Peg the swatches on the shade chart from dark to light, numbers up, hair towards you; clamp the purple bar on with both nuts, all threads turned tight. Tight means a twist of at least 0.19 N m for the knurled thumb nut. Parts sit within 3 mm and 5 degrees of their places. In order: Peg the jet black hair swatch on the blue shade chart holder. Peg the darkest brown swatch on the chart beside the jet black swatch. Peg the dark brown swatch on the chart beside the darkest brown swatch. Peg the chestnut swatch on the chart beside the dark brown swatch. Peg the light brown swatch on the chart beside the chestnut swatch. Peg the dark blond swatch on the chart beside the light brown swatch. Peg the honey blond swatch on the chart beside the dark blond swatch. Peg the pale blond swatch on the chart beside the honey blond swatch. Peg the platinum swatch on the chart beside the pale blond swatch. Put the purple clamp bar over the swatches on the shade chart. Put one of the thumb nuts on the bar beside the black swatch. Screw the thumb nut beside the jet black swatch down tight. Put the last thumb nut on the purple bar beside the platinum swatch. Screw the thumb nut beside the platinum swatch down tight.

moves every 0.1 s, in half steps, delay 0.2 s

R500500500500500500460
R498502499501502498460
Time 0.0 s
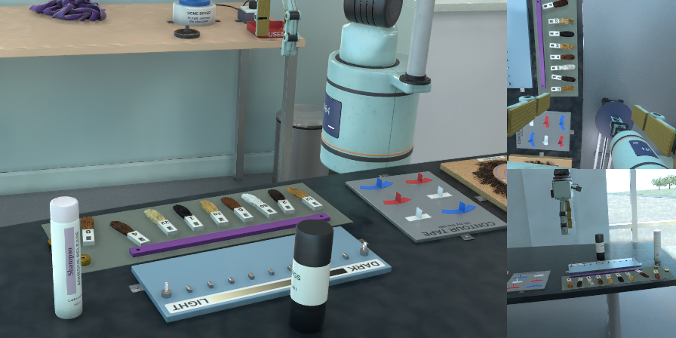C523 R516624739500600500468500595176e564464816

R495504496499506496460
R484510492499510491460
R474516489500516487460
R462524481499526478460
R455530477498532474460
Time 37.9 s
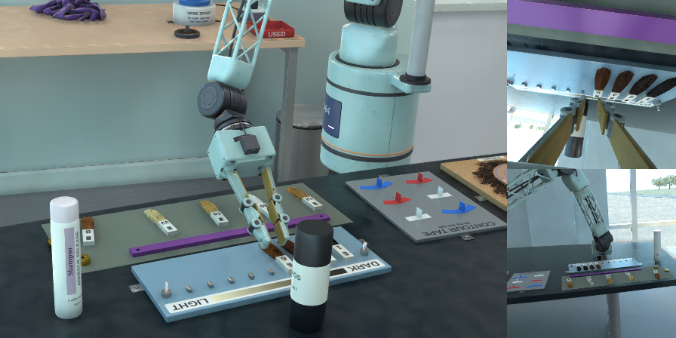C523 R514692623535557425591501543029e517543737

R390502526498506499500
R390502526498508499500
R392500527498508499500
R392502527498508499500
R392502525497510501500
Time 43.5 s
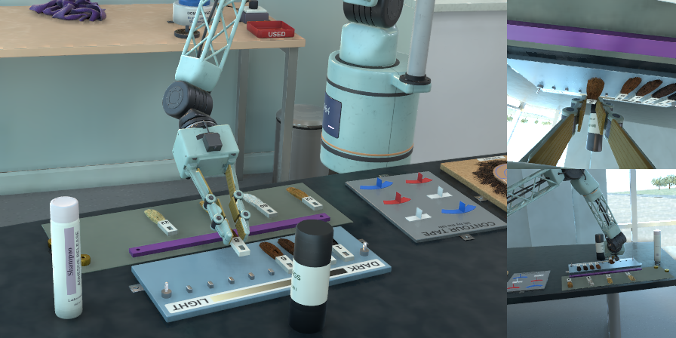C523 R499691620535552422591501541023e507549740

R523532493
R509522499498498499500
R502512501
hold
hold
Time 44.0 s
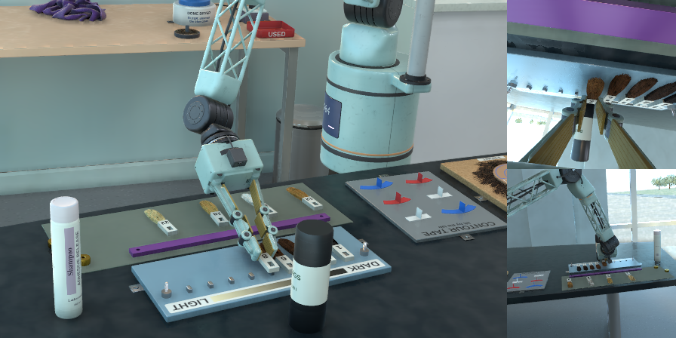C523 R511697617537552423590500544023e513553734

hold
R500506500
R500512500
R500514500
R500512500500500500505
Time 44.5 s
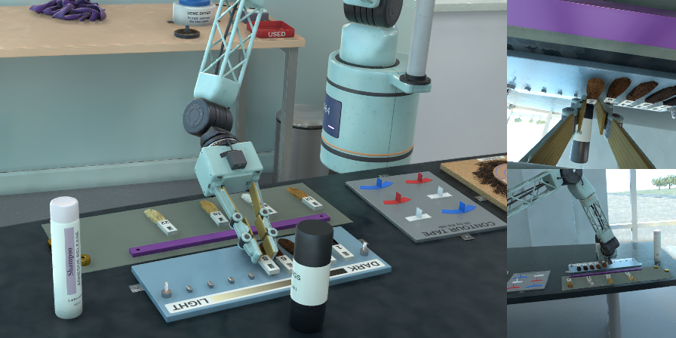C523 R511699617538552423590500544023e512554734

hold
hold
hold
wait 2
R500490500
R501474503
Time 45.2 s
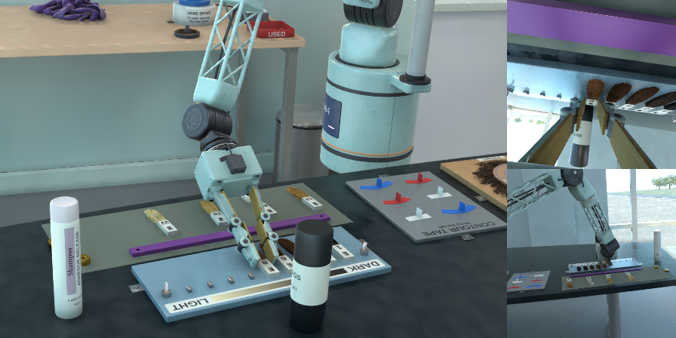C523 R511701617538552423590500544029e512556733

R505454516
R511446535502500501506
R523462565
R531486589504498501500
R534502600504496501500
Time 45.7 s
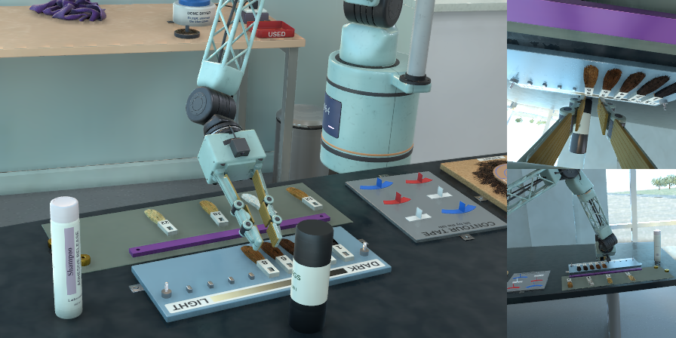C523 R512691622537552423590501544035e513548737

R535504603
R533504602504494499500
R535504603506494500500
R535502603
R537504603506494500500
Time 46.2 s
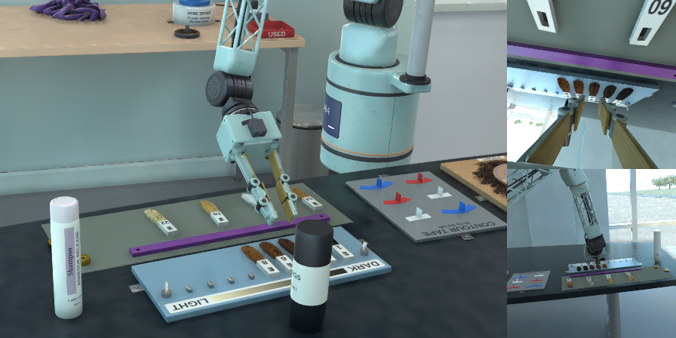C523 R521691648536555424590502544035e514535745

R535504603
R537504603505494497500
R535506603507494498500
R535504603
R535506598504494499500
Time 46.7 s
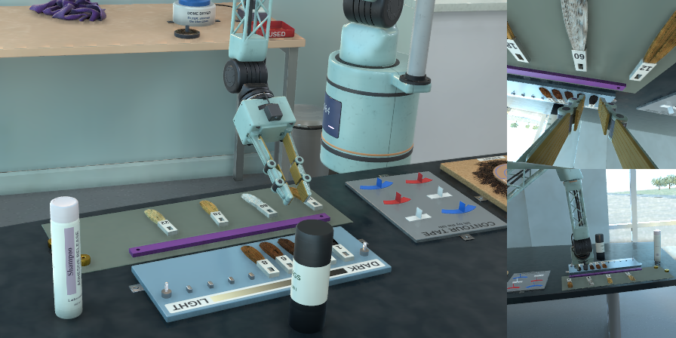C523 R531692676537557427589501545035e512527752

R532512593504496499500
R526522574504496499500
R519530555
R511532529
R504524514
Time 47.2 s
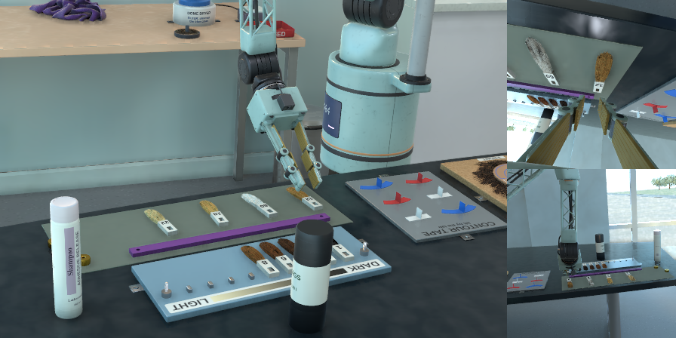C523 R538694699537559428589502546035e507525758

R501512503
R500506500503498499500
hold
hold
R500510500
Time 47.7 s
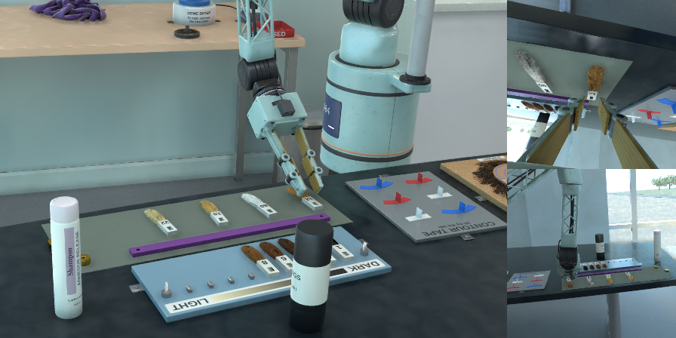C523 R539699701538560429588500548035e503530756

R500518500
R498522499
R498518499
R500512500
hold
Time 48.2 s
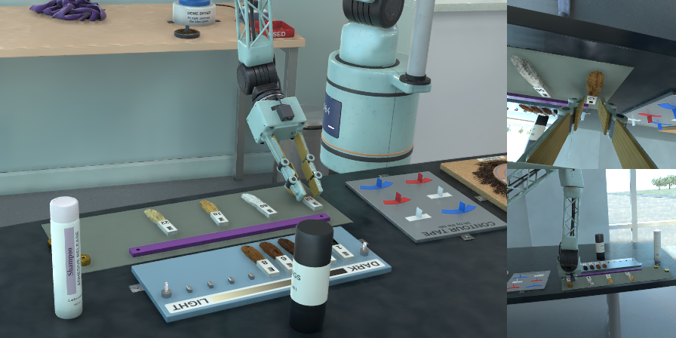C523 R539702701539560430588500548035e502533755

hold
R500500500502500501487
hold
hold
hold
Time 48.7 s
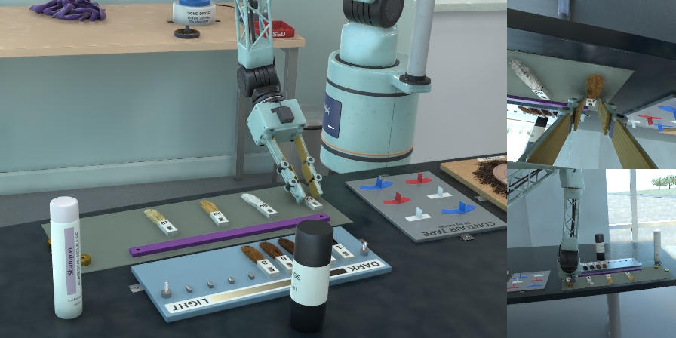C523 R539703701538560430588500548034e501535754

hold
hold
R498488499
R498474499
R497450491
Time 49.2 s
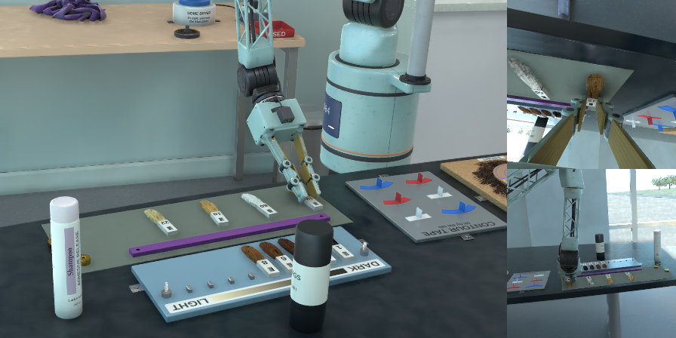C523 R539703701538560430588500548023e502534754

R489436475
R478448446
R464472418
R460492400
R459498402497502501500
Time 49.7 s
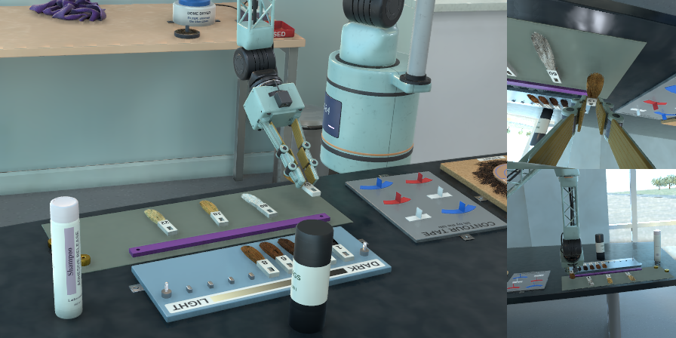C523 R537691696538561430588500548023e508522759

R459500402497504501500
R459500402
R458498399497506501500
R457500401
R459500402
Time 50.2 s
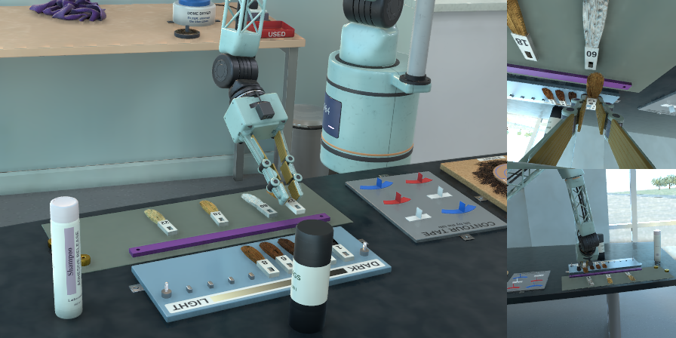C523 R525690667539561431588499548023e512525754

R459500402
R459500402
R458500399497506501500
R457500401
R459502402
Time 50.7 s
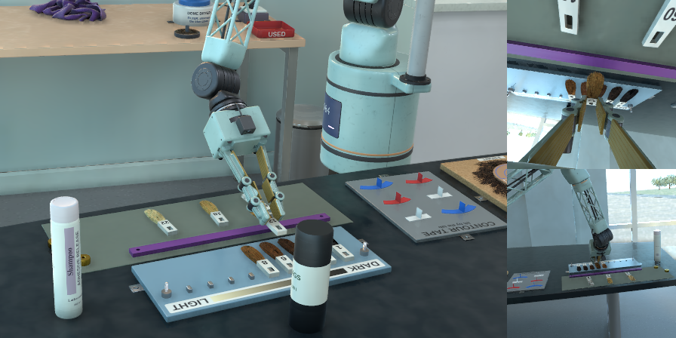C523 R514690641539561431588498548023e513534746

R460504404497506503500
R463508409
R471522429
R479532451
R490532473
